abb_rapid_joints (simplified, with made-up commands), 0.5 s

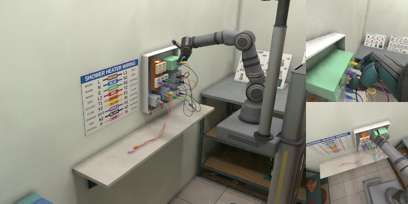R joints -24 11 -14 94 130 -61 -43, 561 -38 371, 60 -4 -80, -6 -100 0, 7, tips 14 25 91, 15 54 92, 6 36 62. Torso joints 589. Base. Camera -478 1497 835, 59 -72 -37, -77 -63 1
MoveAbsJ [-23.5,11.4,-14.2,93.9,130.2,-60.7,-43.4], v10, fine, tool0;
g_MoveTo 7.1;
Set_thumb [14.4,25.5,90.6];
Set_index [14.6,53.8,91.8];
Set_middle [5.5,36.5,61.9];
Set_torso [589.3];
Set_base [0.0,0.0,0.0];

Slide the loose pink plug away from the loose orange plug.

MoveAbsJ [-33.5,4.3,-6.9,106.5,117.0,-61.1,-30.6], v200, fine, tool0;
g_MoveTo 7.3;
Set_thumb [14.5,25.5,90.7];
Set_index [15.3,53.9,91.4];
Set_middle [5.5,36.6,62.2];
Set_base [0.0,-0.1,0.0];
